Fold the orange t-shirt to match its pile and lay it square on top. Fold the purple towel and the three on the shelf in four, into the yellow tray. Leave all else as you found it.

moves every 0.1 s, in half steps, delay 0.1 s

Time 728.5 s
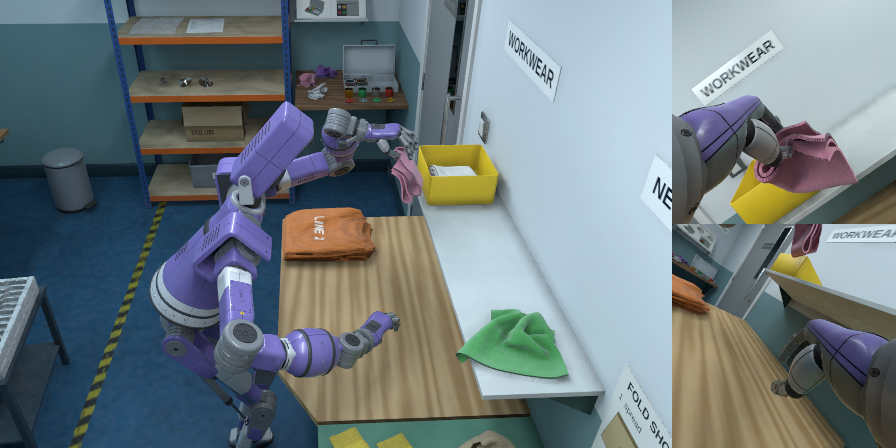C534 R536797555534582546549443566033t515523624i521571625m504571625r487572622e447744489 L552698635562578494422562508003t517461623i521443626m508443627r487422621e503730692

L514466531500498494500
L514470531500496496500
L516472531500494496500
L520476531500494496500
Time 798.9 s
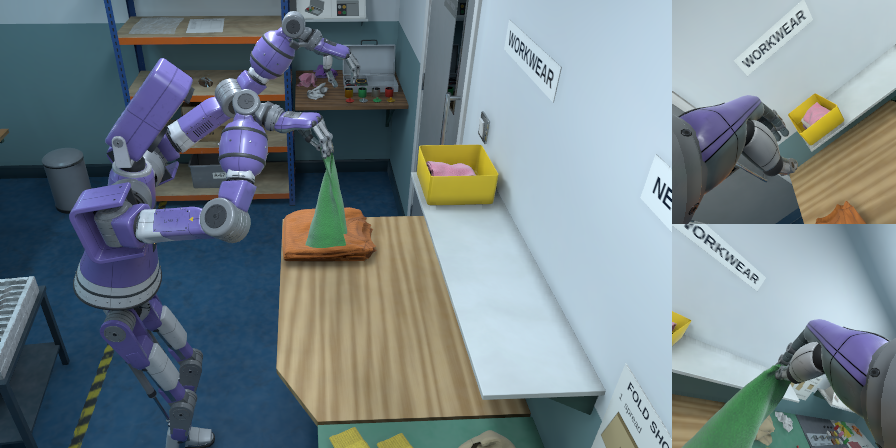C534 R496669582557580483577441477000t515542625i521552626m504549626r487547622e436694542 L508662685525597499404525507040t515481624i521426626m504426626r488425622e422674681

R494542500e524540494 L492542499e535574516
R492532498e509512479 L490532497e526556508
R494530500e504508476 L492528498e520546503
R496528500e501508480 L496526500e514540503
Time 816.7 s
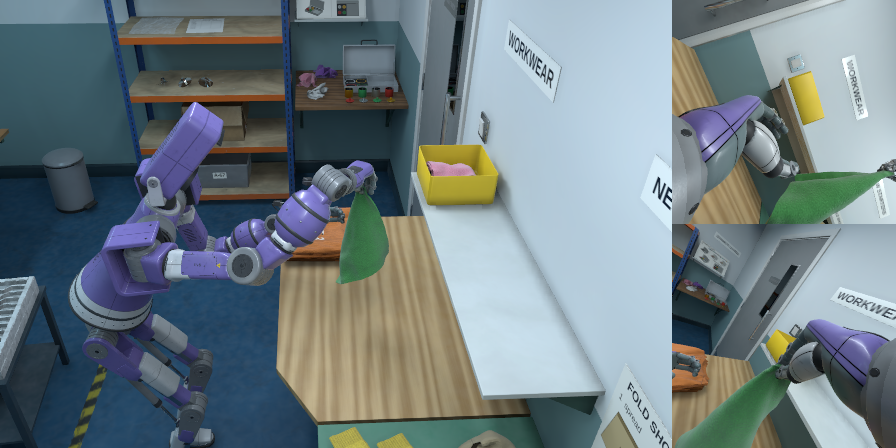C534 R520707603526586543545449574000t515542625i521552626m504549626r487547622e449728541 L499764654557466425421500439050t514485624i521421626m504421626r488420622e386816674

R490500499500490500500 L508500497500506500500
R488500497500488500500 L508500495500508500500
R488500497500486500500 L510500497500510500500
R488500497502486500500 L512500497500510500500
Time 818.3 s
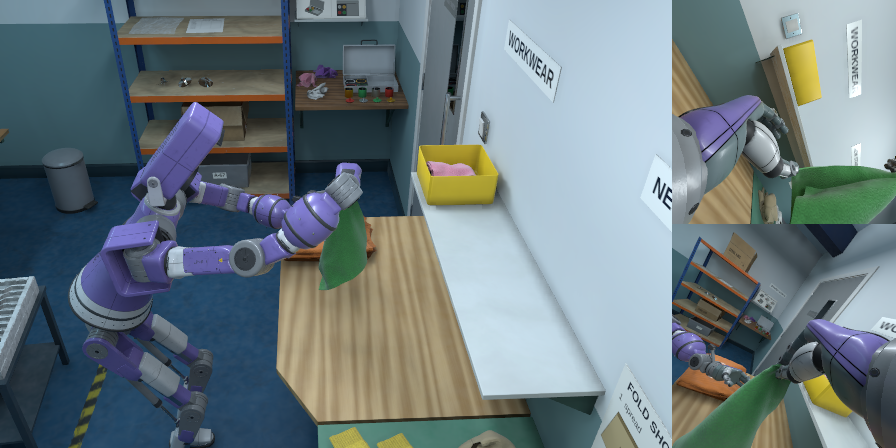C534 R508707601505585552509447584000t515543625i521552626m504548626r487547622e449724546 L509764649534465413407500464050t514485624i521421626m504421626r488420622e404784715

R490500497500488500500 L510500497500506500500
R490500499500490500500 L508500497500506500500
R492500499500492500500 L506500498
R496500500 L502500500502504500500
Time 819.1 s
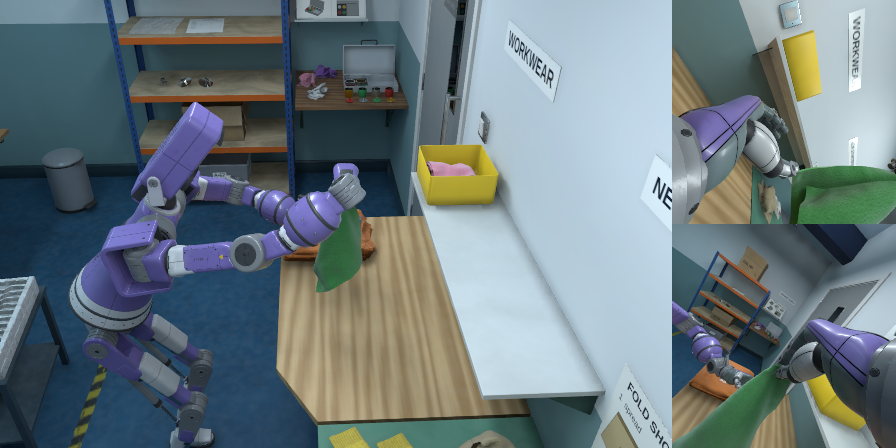C534 R505707601501585553502447585000t515543625i521552626m504548626r487547622e449722548 L510764649529466411405501469050t514485624i521421626m504421626r488420622e409777717

hold
hold
hold
hold
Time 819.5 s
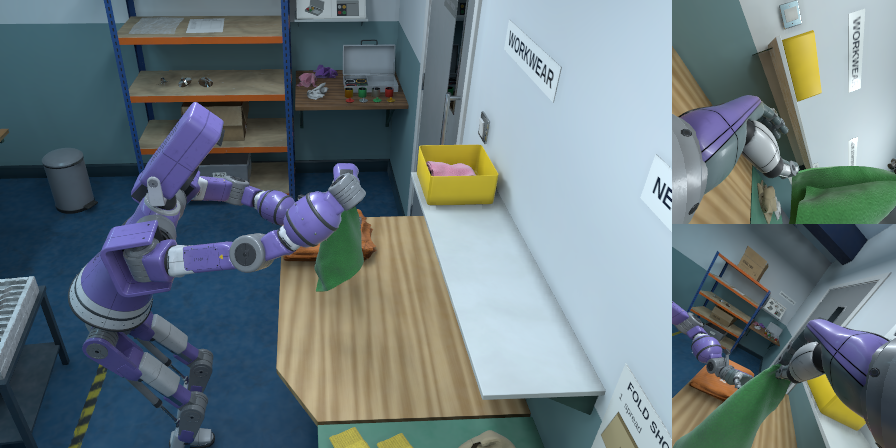C534 R505707601501585553502447585000t515543625i521552626m504548626r487547622e449722548 L511764648529466411405500469050t514485624i521421626m504421626r488420622e409777717

hold
hold
hold
hold
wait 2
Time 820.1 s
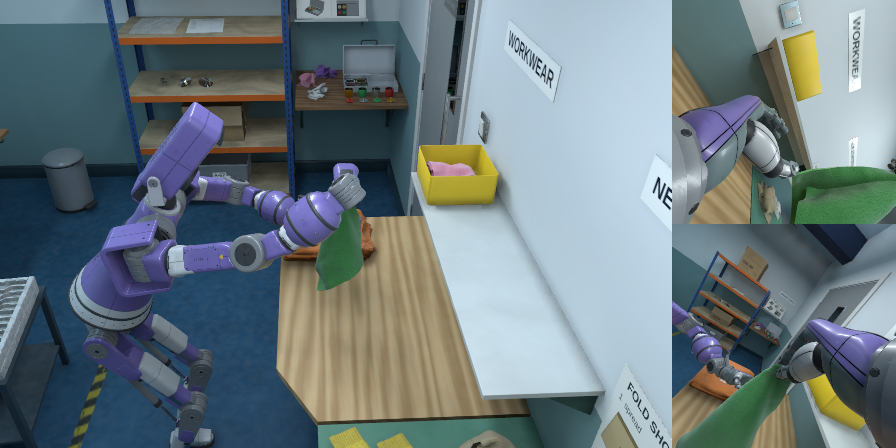C534 R505707601501585553502447585000t515543625i521552626m504548626r487547622e449722548 L511764648529466411405500469050t514485624i521421626m504421626r488420622e409777717

hold
hold
hold
hold
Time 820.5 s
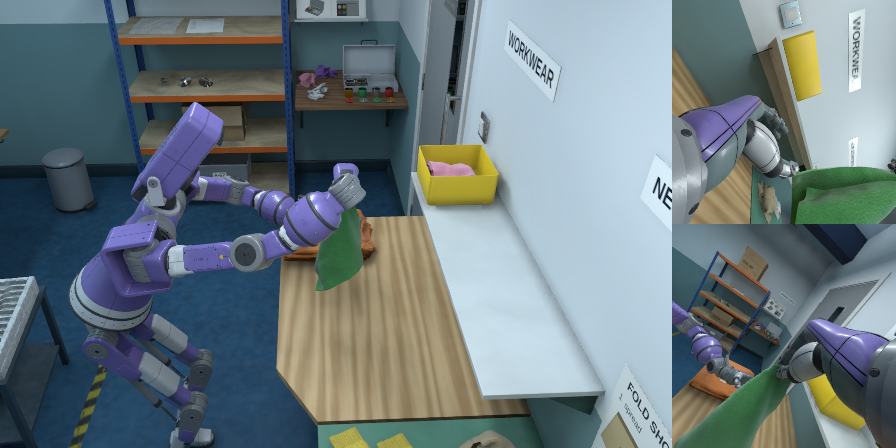C534 R505707601501585553502447585000t515543625i521552626m504548626r487547622e449722548 L511764648529466411405500469050t514485624i521421626m504421626r488420622e409777717

hold
hold
hold
hold
hold
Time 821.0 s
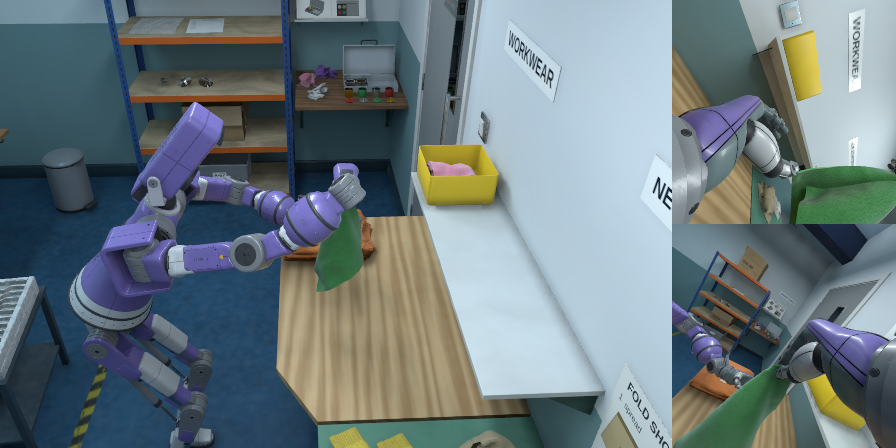C534 R505707601501585553502447585000t515543625i521552626m504548626r487547622e449722548 L511764648529466411405500469050t514485624i521421626m504421626r488420622e409777717

hold
hold
hold
hold
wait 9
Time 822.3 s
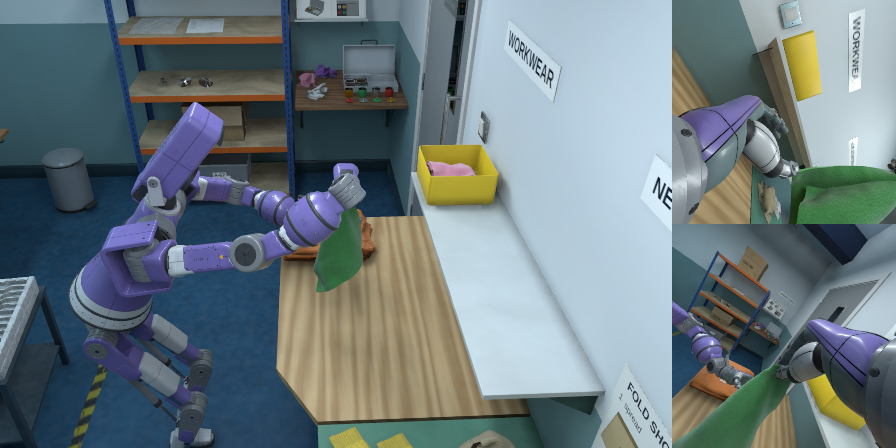C534 R505707601501585553502447585000t515543625i521552626m504548626r487547622e449722548 L511764648529466411405500469050t514485624i521421626m504421626r488420622e409777717

hold
hold
hold
hold
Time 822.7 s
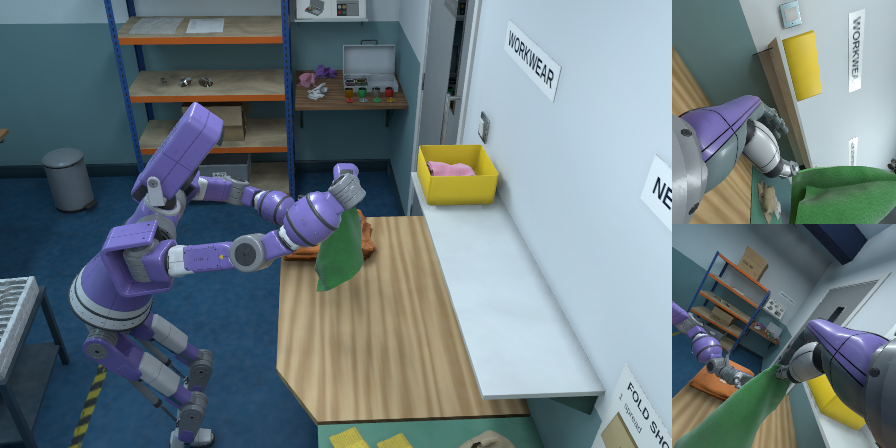C534 R505707601501585553502447585000t515543625i521552626m504548626r487547622e449722548 L511764648529466411405500469050t514485624i521421626m504421626r488420622e409777717

hold
hold
hold
hold
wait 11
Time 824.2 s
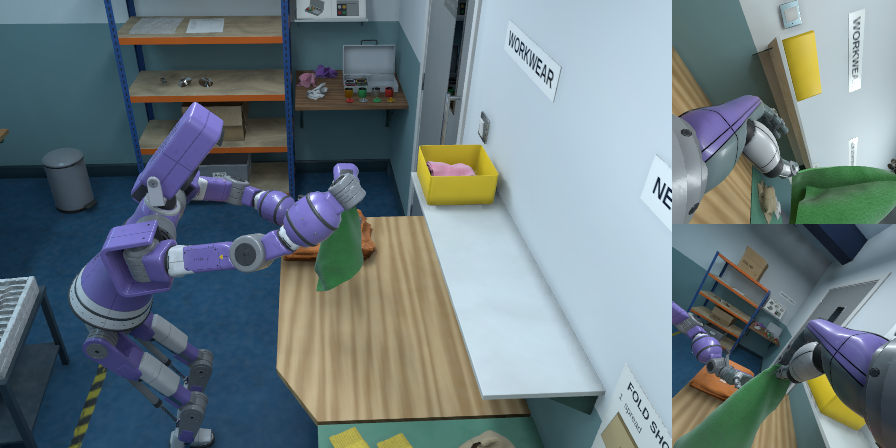C534 R505707601501585553502447585000t515543625i521552626m504548626r487547622e449722548 L511764648529466411405500469050t514485624i521421626m504421626r488420622e409777717

hold
hold
hold
hold
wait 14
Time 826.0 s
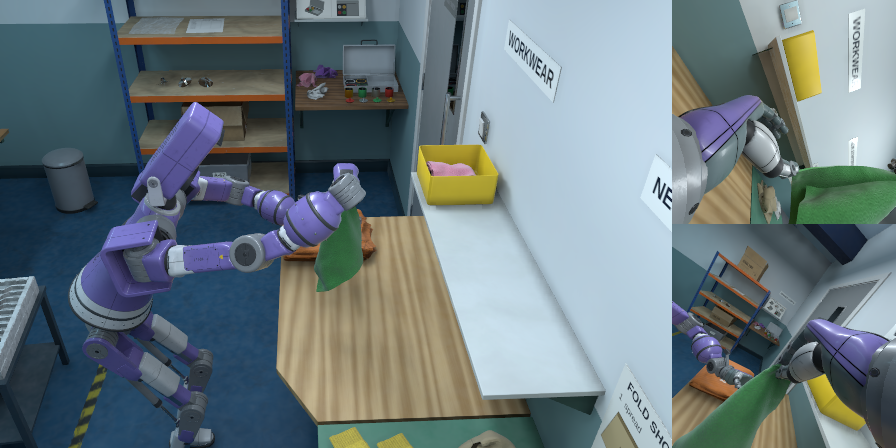C534 R505707601501585553502447585000t515543625i521552626m504548626r487547622e449722548 L511764648529466411405500469050t514485624i521421626m504421626r488420622e409777717

hold
hold
hold
hold
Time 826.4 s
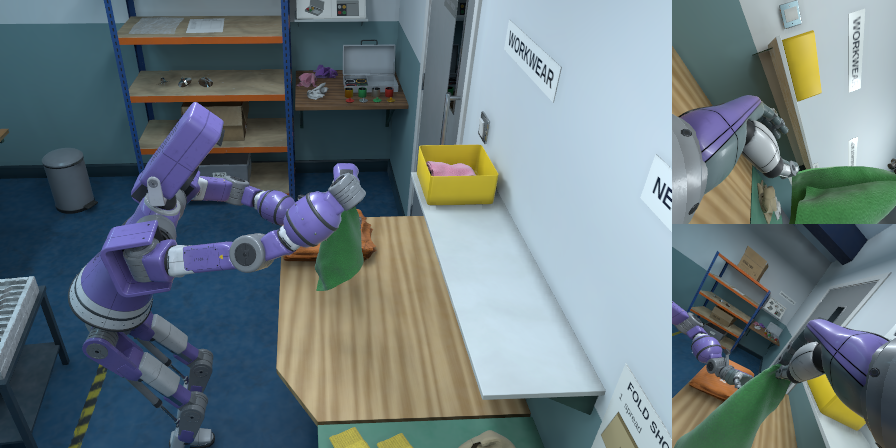C534 R505707601501585553502447585000t515543625i521552626m504548626r487547622e449722548 L511764648529466411405500469050t514485624i521421626m504421626r488420622e409777717

hold
hold
L502498498500502502500t501495500i500504500m500504500r500503500
L504498494502506506500t501493500i500506500m500506500r500505500
L506496492501508508500i500506500r500505500
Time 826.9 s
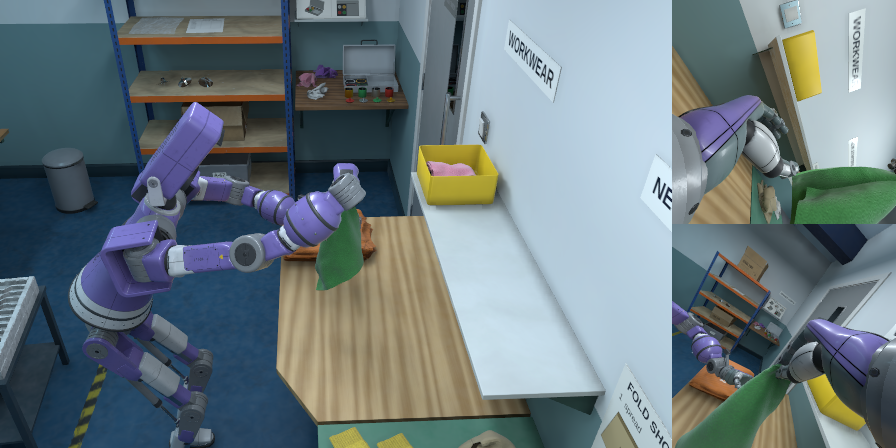C534 R505707601501585553502447585000t515543625i521552626m504548626r487547622e449722548 L511764648529466411405500469049t515485624i521421626m504421626r488420622e409777717

L507496490501508508500t500496499i500503499m500502499r500505500
L507496488501510510500t501487497i500508498m500504498
L507496488503512512500t500499500i500503500m500501500
L509494489503514512500t500494499i500505499m500503500
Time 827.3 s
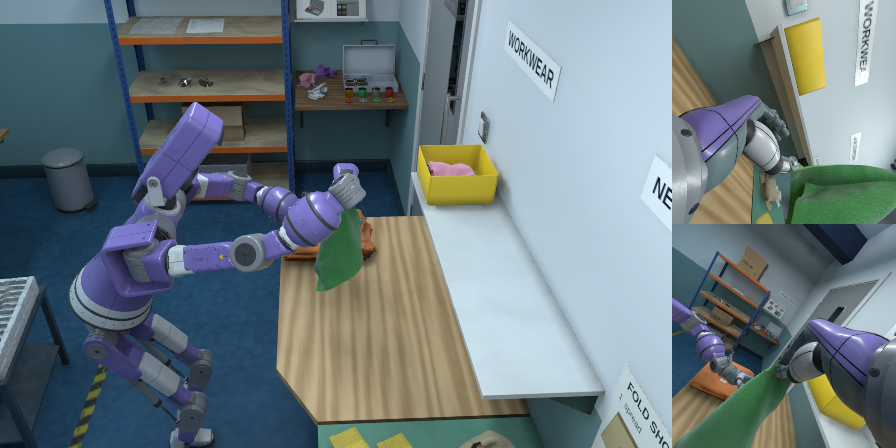C534 R505707601501585553502447585000t515543625i521552626m504548626r487547622e449722548 L512764646525468409403494475032t516476623i521429625m504428625r488427622e412772718

L511494489503514512500t499506502i500497501m500499501
L511494487503514512500
L511496487503514514500
L509496485503514514500t500502500
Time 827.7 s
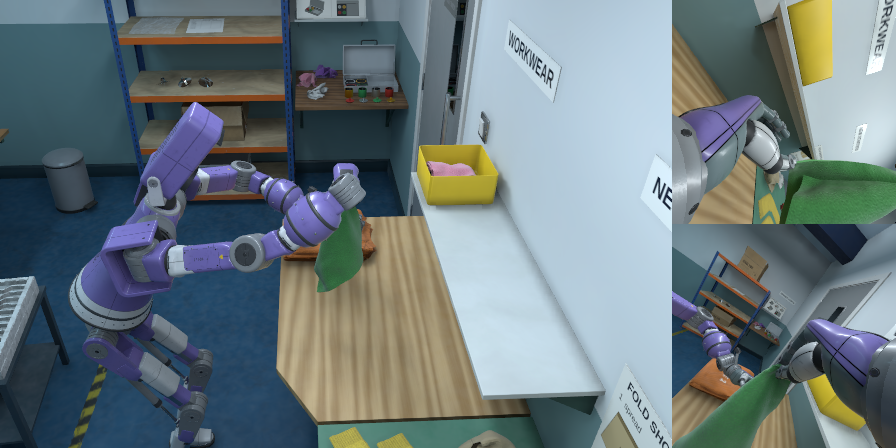C534 R505707601501585553502447585000t515543625i521552626m504548626r487547622e449722548 L514763643519472406402486485032t515476624i521429625m504428625r488428622e417762719

L509494485503514514500
L509494487503514514500
L511494487503514514500
L511496487503514512500
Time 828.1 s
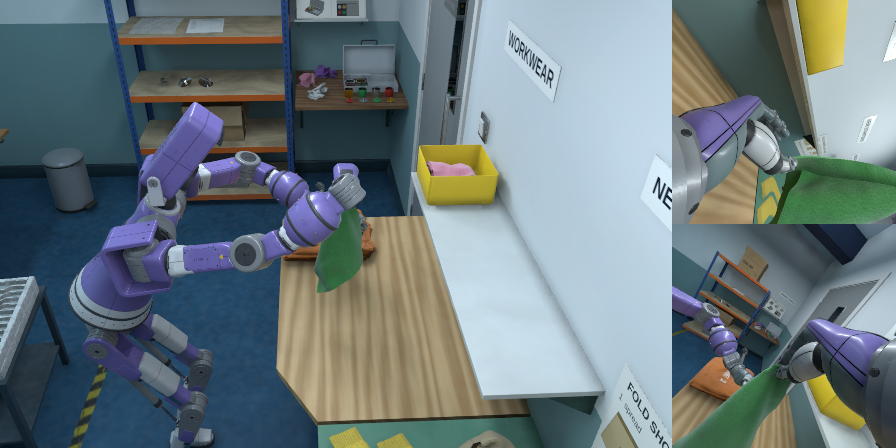C534 R505707601501585553502447585000t515543625i521552626m504548626r487547622e449722548 L515762641512475404403477493035t515478624i521428626m504428625r488428622e422752717

L509494487503514512500
L507494488503512510500
L507496490503510508500
L506498492501508508500
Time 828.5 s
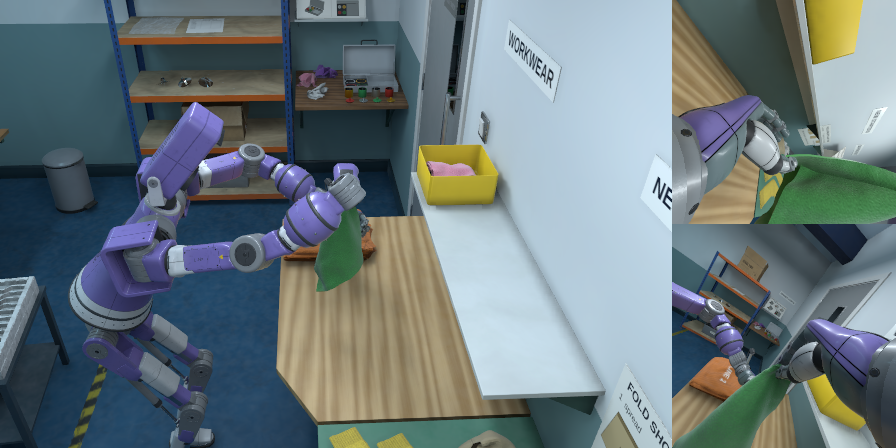C534 R505707601501585553502447585000t515543625i521552626m504548626r487547622e449722548 L517761638505477403405469503035t515478624i521428626m504428625r488428622e426744714

L504498494502506506500
L502498496
hold
hold
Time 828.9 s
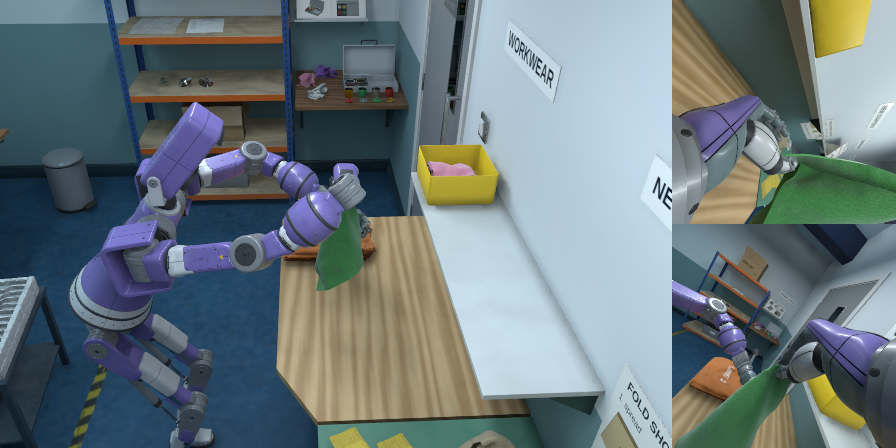C534 R505707601501585553502447585000t515543625i521552626m504548626r487547622e449722548 L518761636501479402407464507035t515478624i521428626m504428625r488428622e428741711

hold
L502504500500500498500t500498500i500502500m500501500r500502500
L504506500500500496500t501491499i500506499m500502500
L504508498498498494500t500497500i500502500m500501500r500502500
L504508498499498492500t500492498i500505499m500503499
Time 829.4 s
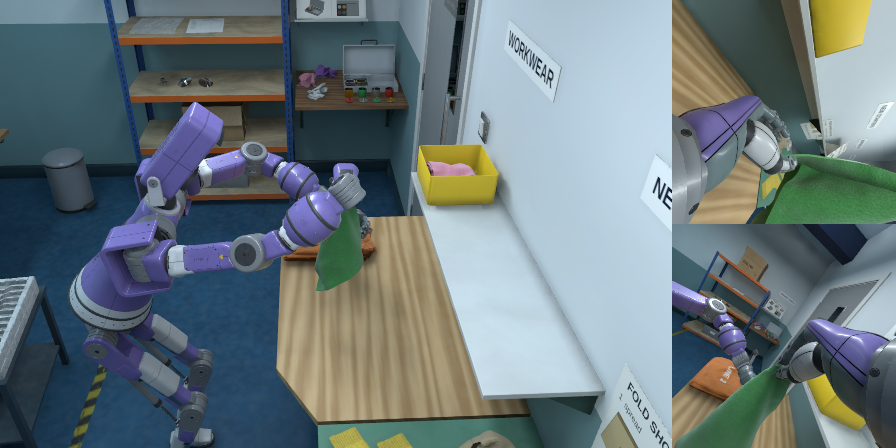C534 R505707601501585553502447585000t515543625i521552626m504548626r487547622e449722548 L518761636501479402407465507033t515477624i521429626m504428625r488429622e429742711

L504512498499498492500t499503500i500498500m500501500
L504510496499498490500
L504510494497498490500t500505501
L506508492497496488500
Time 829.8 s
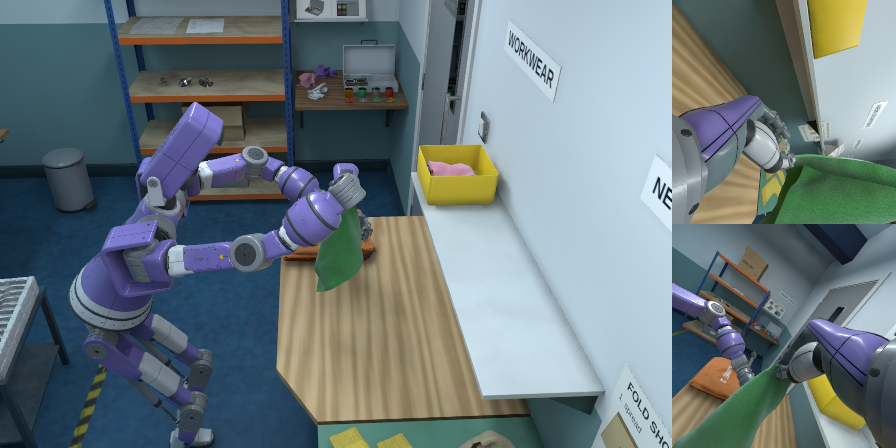C534 R505707601501585553502447585000t515543625i521552626m504548626r487547622e449722548 L519763636501478403405471506028t515474624i521431625m504430625r488430622e429746710

L507510490499496488500
L507510488499496488500
L505506488497498486500
L505506486497498486500
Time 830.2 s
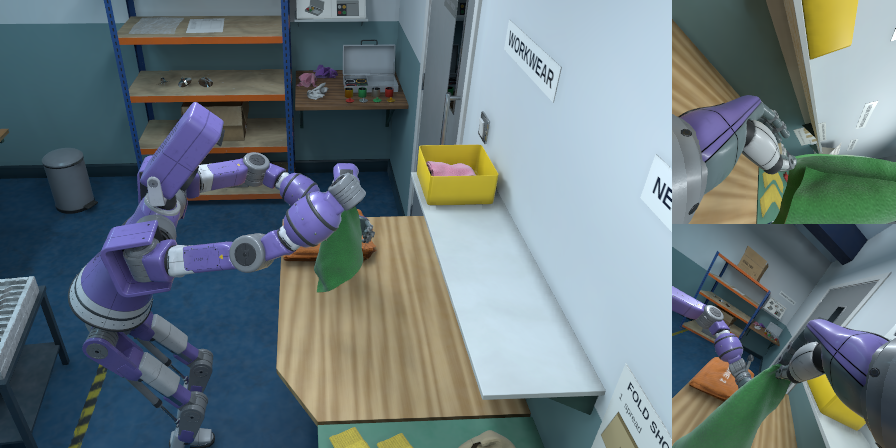C534 R505707601501585553502447585000t515543625i521552626m504548626r487547622e449722548 L520765634501477403403478504030t515476624i521430625m504430625r488430622e430751708

L505504484497496486500
L505504482497496486500
L503504482497496486500
L503502482497496488500
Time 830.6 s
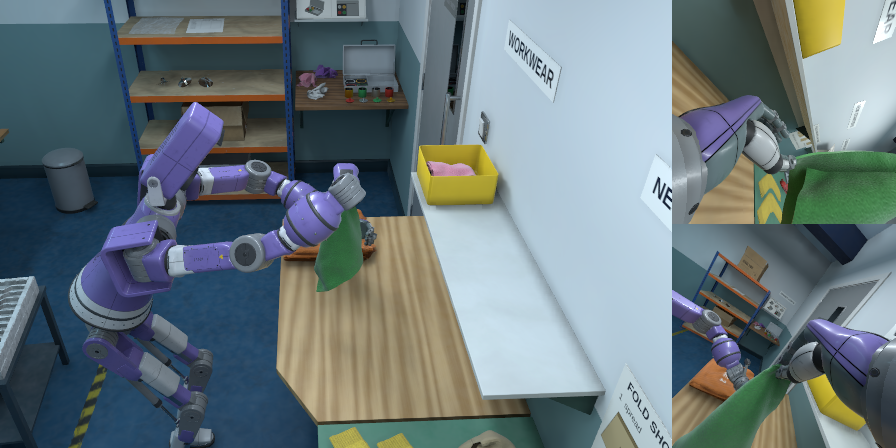C534 R505707601501585553502447585000t515543625i521552626m504548626r487547622e449722548 L521766631500474403401489503030t515476624i521430625m504430625r488430622e431757705

L503502482499496488500
L503500482499496488500
L501500478
L500498476498500498500
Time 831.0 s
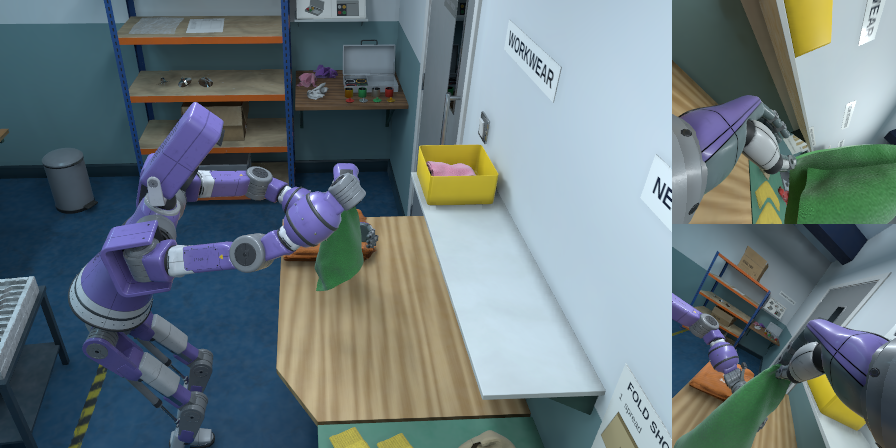C534 R505707601501585553502447585000t515543625i521552626m504548626r487547622e449722548 L522766627500473404400499500030t515476624i521430625m504430625r488430622e432761701

L500496476
L502496474
L502494476
L501496482
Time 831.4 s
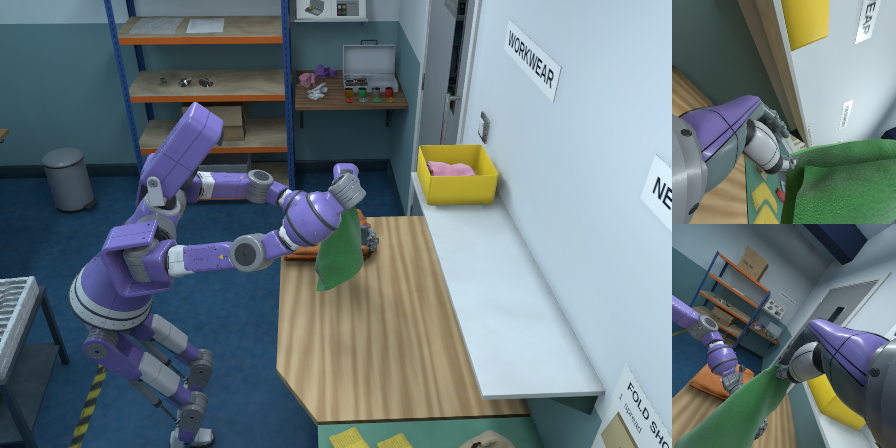C534 R505707601501585553502447585000t515543625i521552626m504548626r487547622e449722548 L522765622500472404400500500030t515476624i521430625m504430625r488430622e434763699

L501498490
hold
hold
hold
L500498494
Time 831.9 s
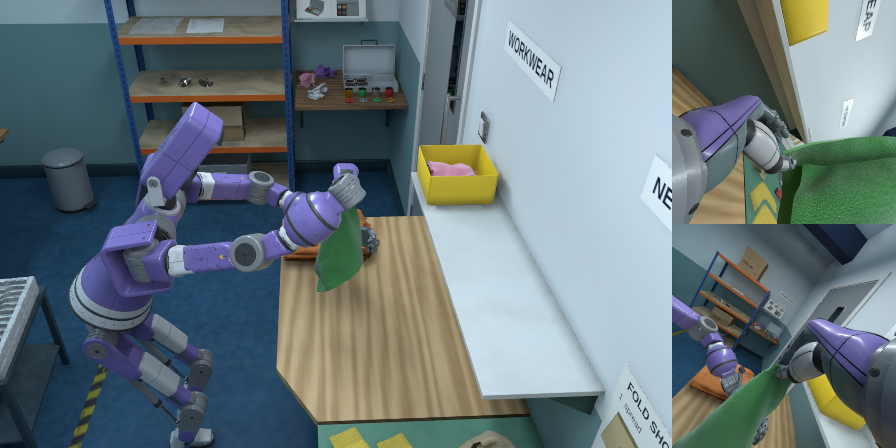C534 R505707601501585553502447585000t515543625i521552626m504548626r487547622e449722548 L522765619500472404400500500030t515476624i521430625m504430625r488430622e434763698

L501496490
L501494484
L501494484
L499494482
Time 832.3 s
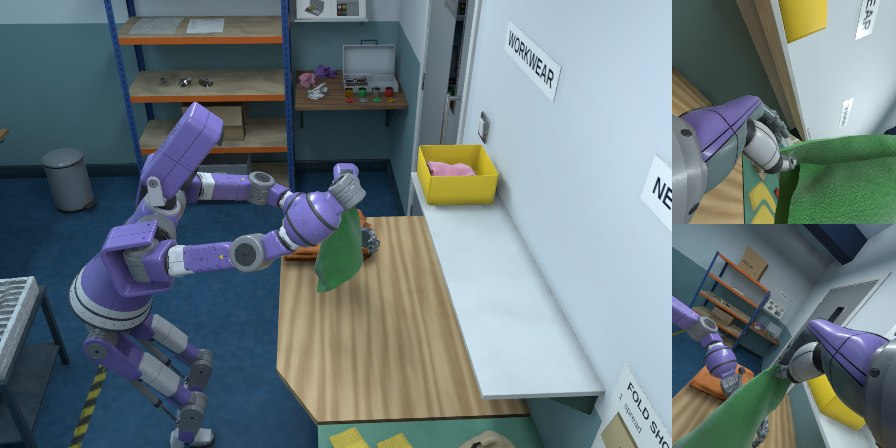C534 R505707601501585553502447585000t515543625i521552626m504548626r487547622e449722548 L522764617500472404400500500030t515476624i521430625m504430625r488430622e435763697

L499494482
L499496484
L501496488
hold
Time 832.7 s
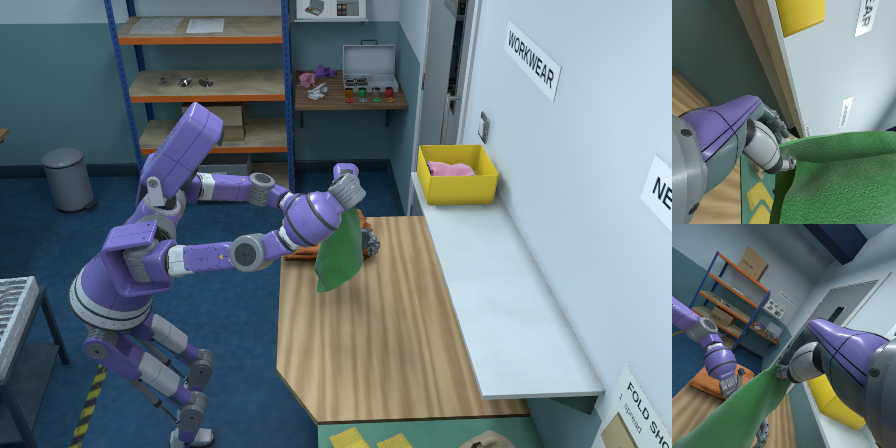C534 R505707601501585553502447585000t515543625i521552626m504548626r487547622e449722548 L522763614500472404400500500030t515476624i521430625m504430625r488430622e435763695

L500498498
hold
L500500500
hold
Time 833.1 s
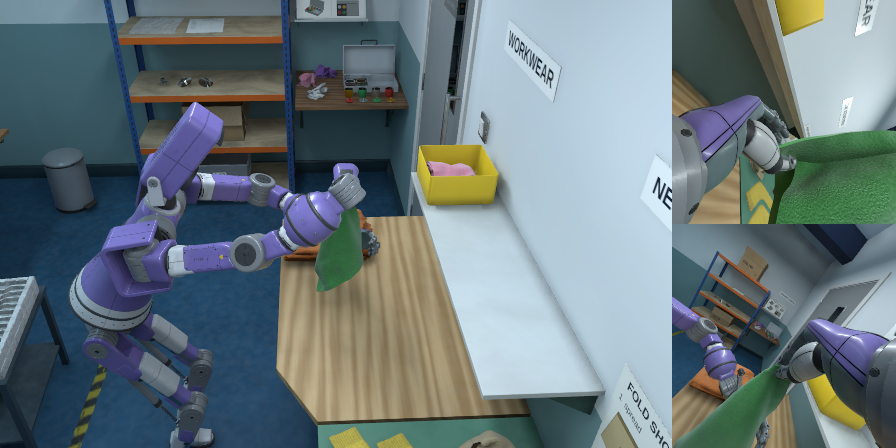C534 R505707601501585553502447585000t515543625i521552626m504548626r487547622e449722548 L522763613500472404400500500030t515476624i521430625m504430625r488430622e435763695

Lt500497500i500503500m500503500r500503500
Lt500495500i500504500m500505500r500505500
Li500504500m500505500r500505500
Lt500496500i500504500m500505500r500505500
Lt500496500i500504500m500505500r500505500
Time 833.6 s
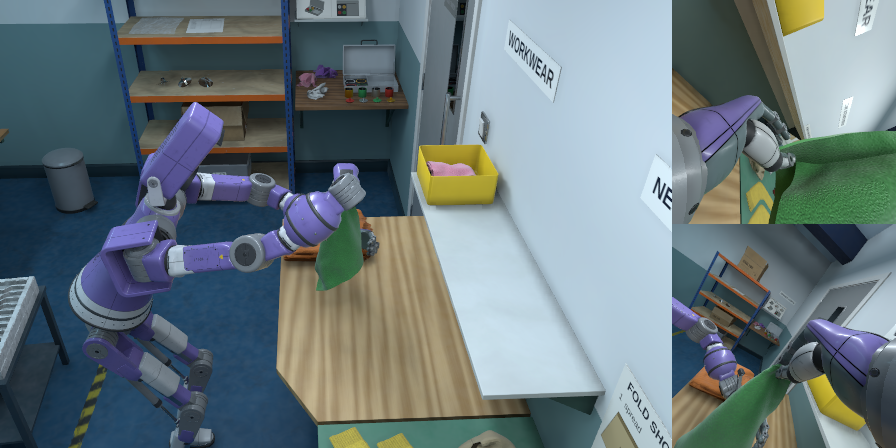C534 R505707601501585553502447585000t515543625i521552626m504548626r487547622e449722548 L522763613500472404400500500022t515472624i521434625m504435625r488435622e435763695

Li500504500m500505500r500505500
Lt500496500i500504500m500505500r500505500
Lt500496500i500504500m500505500r500505500
Lt500496500i500505500m500505500r500505500
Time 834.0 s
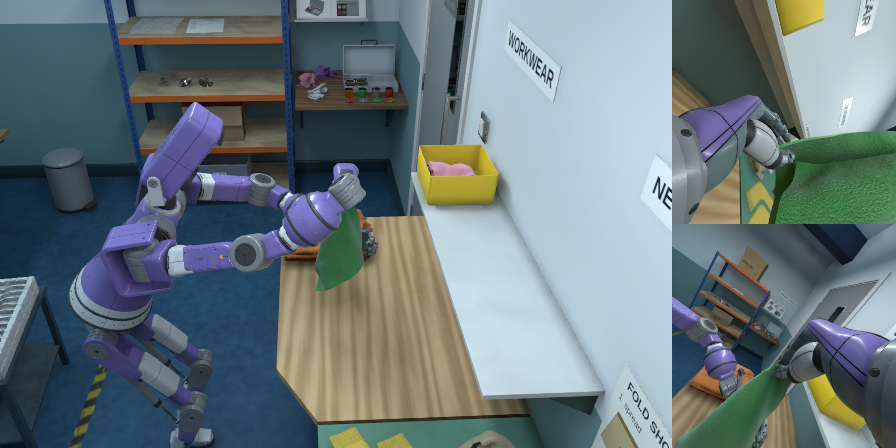C534 R505707601501585553502447585000t515543625i521552626m504548626r487547622e449722548 L522763613500472404400500500013t515468624i521439625m504441625r488441622e436763695

Lt500496500i500505500m500505500r500505500
Lt500496500i500505500m500505500r500505500
Lt500496500i500505500m500505500r500505500
Lt500495500i500505500m500506500r500505500
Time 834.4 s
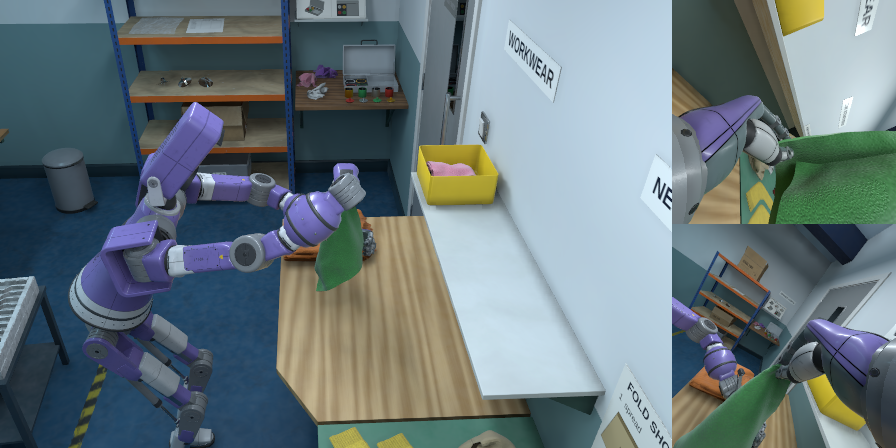C534 R505707601501585553502447585000t515543625i521552626m504548626r487547622e449722548 L522763613500472404400500500001t515463625i521445626m504448626r488448622e435763695

Lt500494499i500506499m500506499r500505500
Lt500493499i500507498
Lt501486496i499508497m501505497
Lt503470487i498516493m501510494
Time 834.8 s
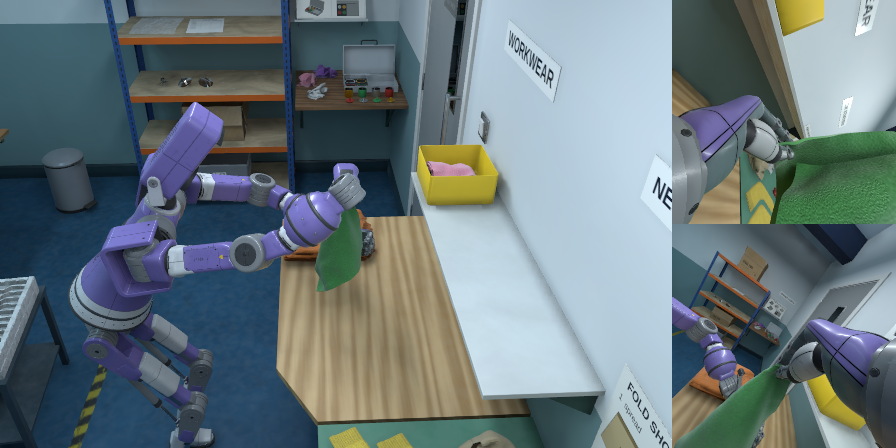C534 R505707601501585553502447585000t515543625i521552626m504548626r487547622e449722548 L522763613500472404400500500000t515464626i522448626m503450627r488453622e435763695

Lt505457477i497524488m502514492
Lt506456475i495525487m502515492
hold
Li496526487
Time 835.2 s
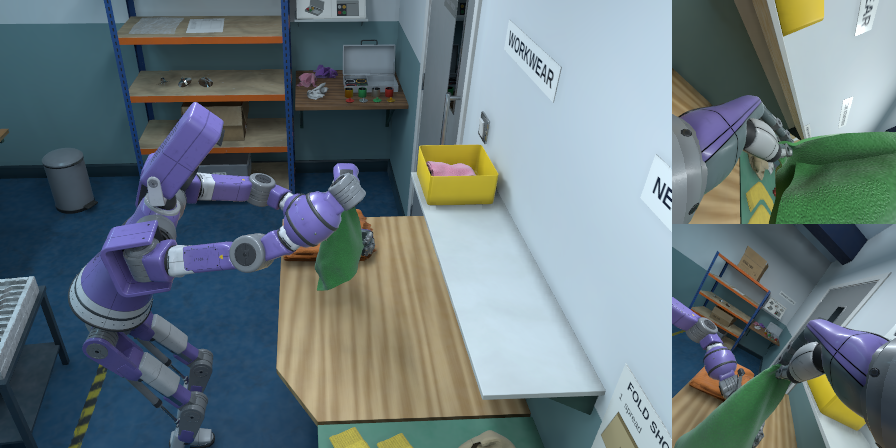C534 R505707601501585553502447585000t515543625i521552626m504548626r487547622e449722548 L522763613500472404400500500000t515459625i522448626m503450627r488454622e435763695

Lm501516491
Lm501516491
Li496526486
hold
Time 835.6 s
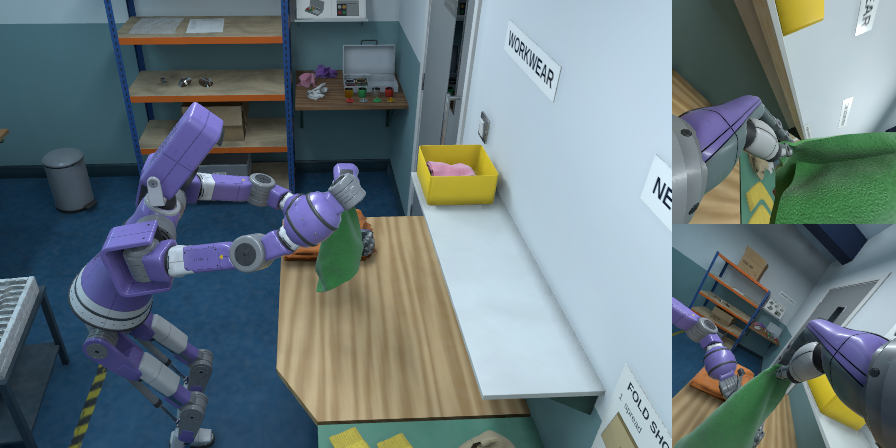C534 R505707601501585553502447585000t515543625i521552626m504548626r487547622e449722548 L522763613500472404400500500000t515460625i522448626m505450627r488454622e435763695

hold
Lt506458475
hold
hold
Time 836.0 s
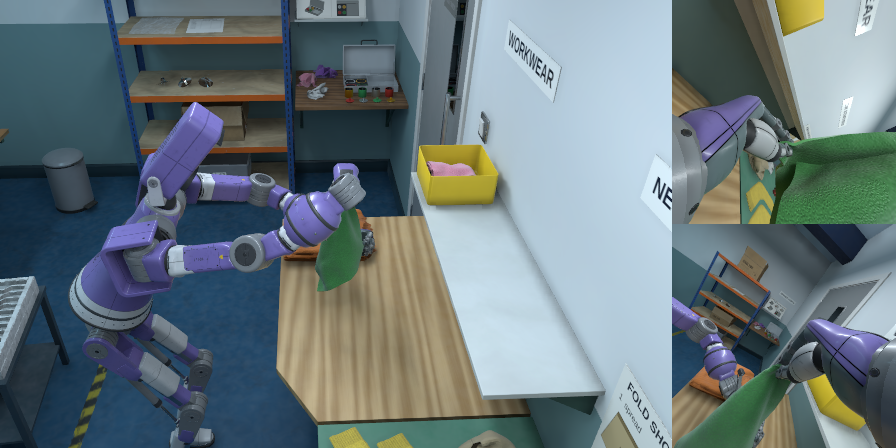C534 R505707601501585553502447585000t515543625i521552626m504548626r487547622e449722548 L522763613500472404400500500000t515459625i522448626m504450627r488454622e435763695

hold
hold
hold
hold
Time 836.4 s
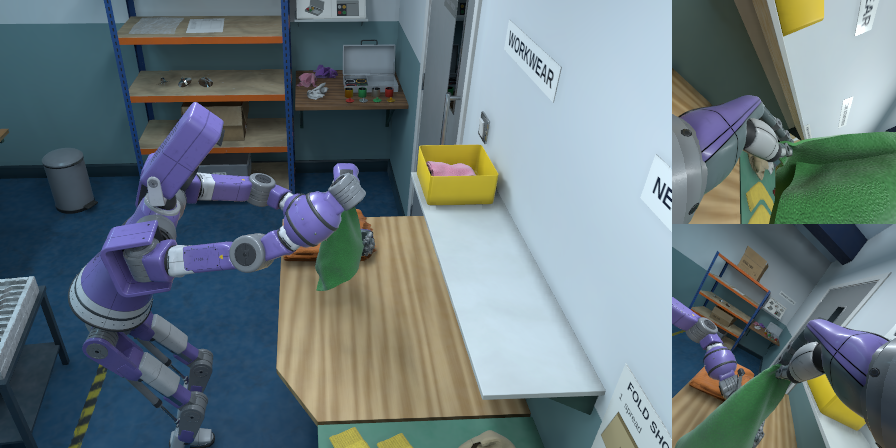C534 R505707601501585553502447585000t515543625i521552626m504548626r487547622e449722548 L522763613500472404400500500000t515459625i522448626m504450627r488454622e435763695

hold
R498502498500498498500 L498500504502500498500
R498504494500496494500 L496500508506498496500
R497504492499494492500 L495500510508496497500
R497504492499492492500 L495498510508496497500
R497504490499492492500 L495500510510496497500
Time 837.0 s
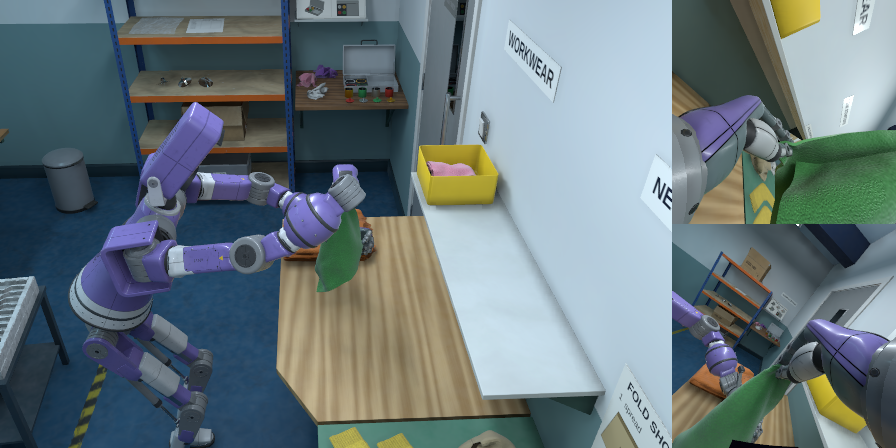C534 R505708600503585553498447585000t515543625i521552626m504548626r487547622e449723548 L522763614501476403400502498000t515459625i522448626m504450627r488454622e435763697

R497506490499492490500 L493500512510496497500
R495508490497492490500 L493500512510498495500
R495510490497490490500 L493500514512496495500
R497510488497490488500 L491498513512496495500
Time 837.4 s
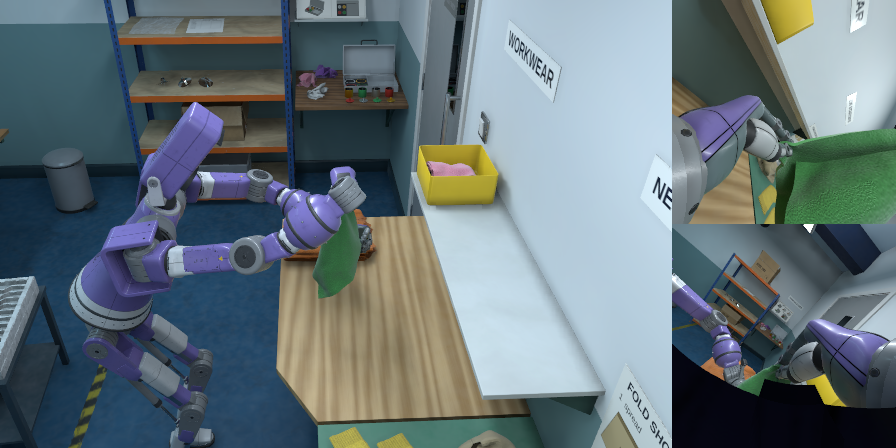C534 R504709598505585552490449585000t515543625i521552626m504548626r487547622e449723547 L520763617503482402400505496000t515459625i522448626m504450627r488454622e433762700

R495510488497490486500 L489498515512496495500
R495512486497490486500 L491498515514494495500
R495512486497488486500 L491498515516494495500
R495514488497488486500 L489500515516494493500
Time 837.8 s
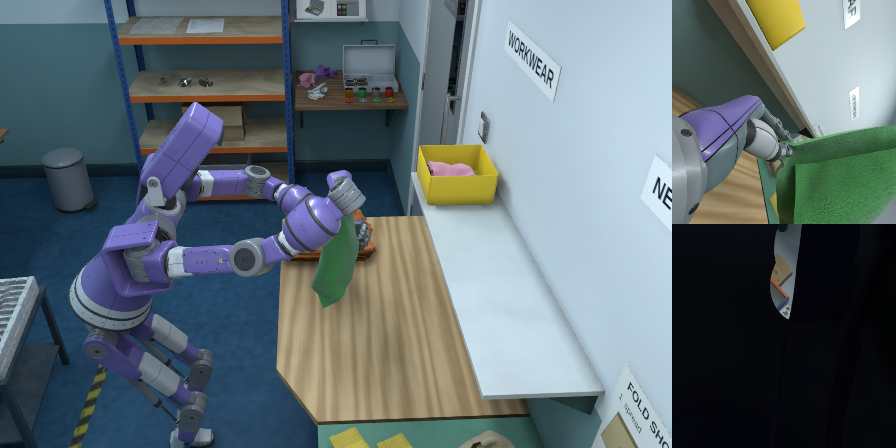C534 R503712595510586550479452585000t516543625i521552626m504548626r487547622e449724546 L519763620506492401401509493000t515460625i522448626m504450627r488454622e430761705

R495514488497488486500 L489498517516494493500
R495516486495488484500 L487498515516494493500
R495518484495486484500 L487496517516494493500
R495520486497486484500 L487498517518494493500
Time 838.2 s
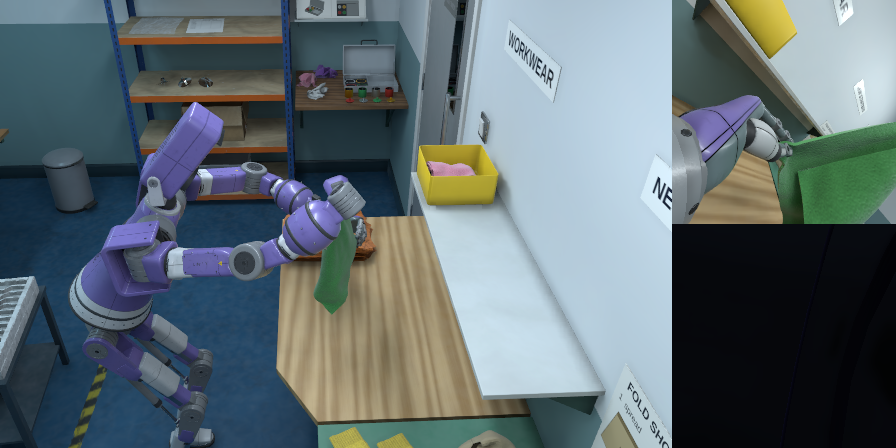C534 R503715592515586549467457584000t516543625i521552626m504548625r487547622e449726544 L517763623511503401402515490000t515460625i522448626m504451627r488454622e427759709

R495522486497486484500 L487496517519494491500
R495524486495486482500 L487496517519494491500
R493524486495484482500e495516482 L485498515518494493500
R493526486495484482500e495516480 L485496515519494491500e483496519
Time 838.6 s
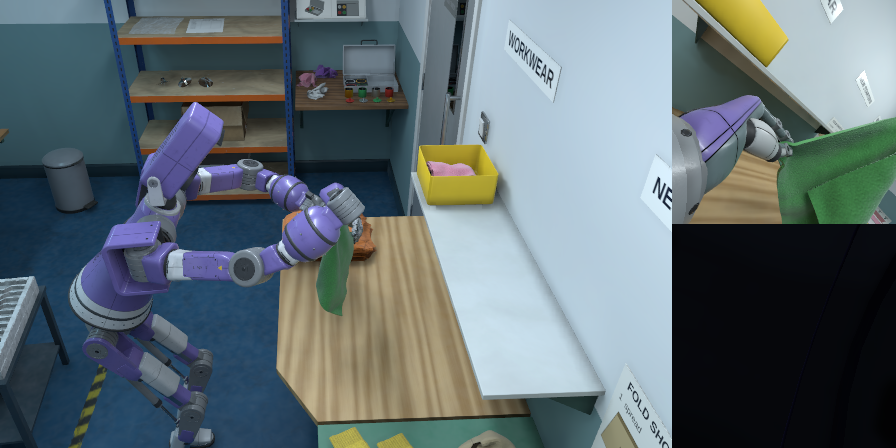C534 R502719589521585549454465581000t516543625i521552626m504548625r487547622e449729542 L514763627516516403403522488000t515460625i522448626m504451627r488454622e423759714

R495528484495486482500 L483498515521492491500
R495522486497486480500 L485488515521492489500
R497538486495486482500 L483508513520492493500
R497530488495484480500 L485498513518494493500
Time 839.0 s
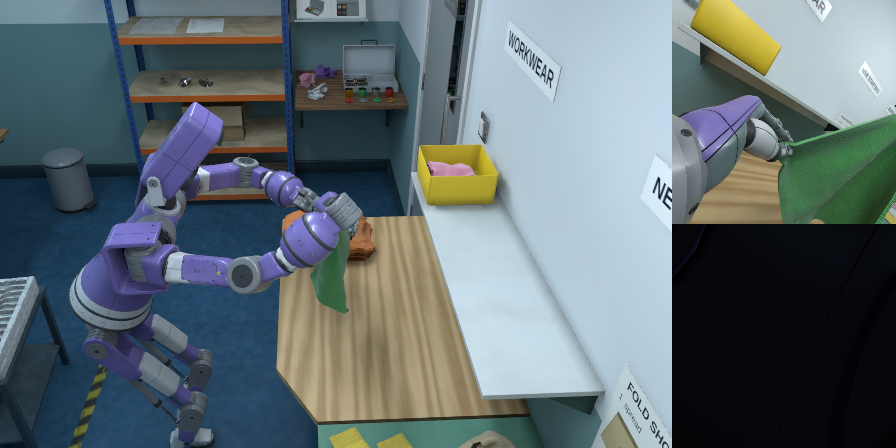C534 R501724587526583549443473578000t516543625i521552626m504548625r487547622e449733538 L511762629522526406405529486000t515460625i522448626m504451627r488454622e419759718

R495532488495484482500e491514477 L485498513520494493500
R495534490497484482500e492516475 L485498513521494491500
R497534488497486482500e491520477 L483500511519492491500
R497538490495486482500e491522479 L483502511518492493500
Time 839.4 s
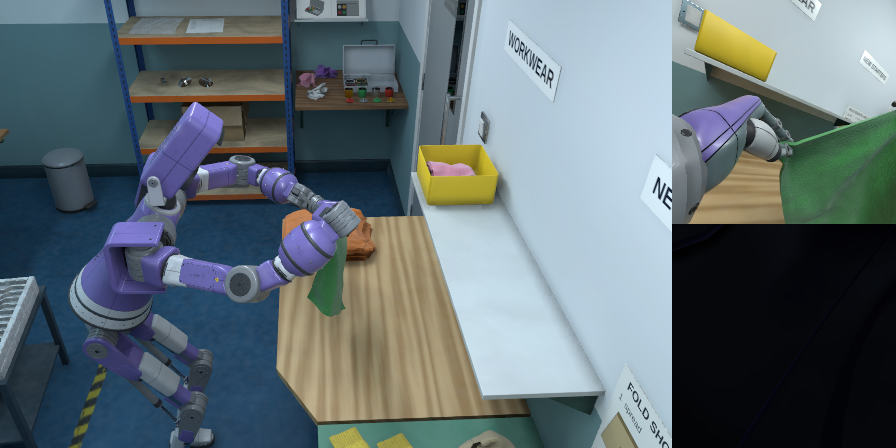C534 R500731584533580550431485570000t516543625i521552626m504548625r487547622e447737534 L508762633529540413408537486000t515460625i522448626m504451627r488454622e416758720

R497536490495486482500e490514475 L483498509518494493500
R497536492495486484500 L483498509519494491500
R497538492497486484500 L484502507519494491500
R496536494497486482500 L486502505518494493500
